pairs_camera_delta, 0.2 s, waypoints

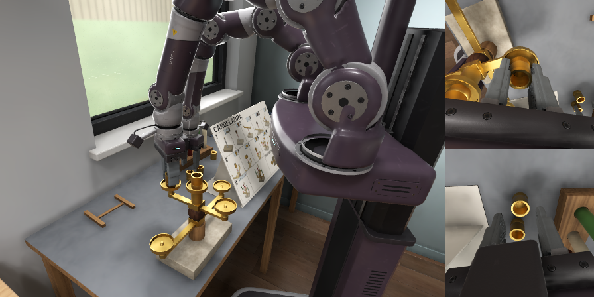R -128 58 1015, -4 90 44, -90 -23 37, 44. L -139 77 695, -5 90 44, -51 -40 76, 28. Base. Camera 582, 5 -90 -44

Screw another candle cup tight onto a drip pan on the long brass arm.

R: position x=+0 y=+0 z=+0 | L: position x=+0 y=+0 z=+0 rotation rx=-0.5 ry=+9.0 rz=+4.4 grip=-9 | base forward=+0 left=+0 turn_left=+0.0
